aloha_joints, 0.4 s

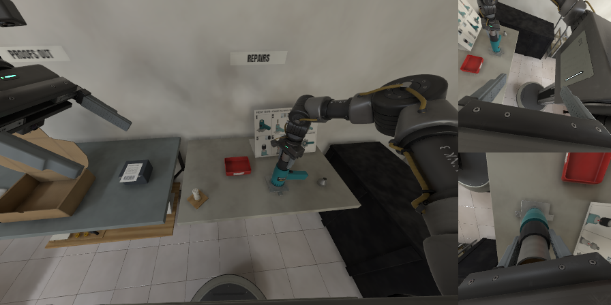R joints 101 23 -129 76 -59 18 -150, 615 -280 947, 0 0 -100, 92 40 0, 54. L joints 102 59 -41 132 -66 53 -64, 313 189 1343, -10 -74 -67, -99 1 13, 110. Torso joints 797. Base. Camera 132 -1 1496, 71 -2 -71, -2 -100 0
[1.786, 1.034, -0.719, 2.307, -1.153, 0.932, -1.115, 1.00, 1.767, 0.406, -2.246, 1.320, -1.028, 0.314, -2.610, 0.49, 0.797, 0.000, 0.000, 0.000]

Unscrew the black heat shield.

[1.786, 1.035, -0.718, 2.307, -1.153, 0.933, -1.116, 1.00, 1.761, 0.406, -2.231, 1.314, -1.044, 0.307, -2.539, 0.63, 0.797, 0.000, 0.000, 0.000]
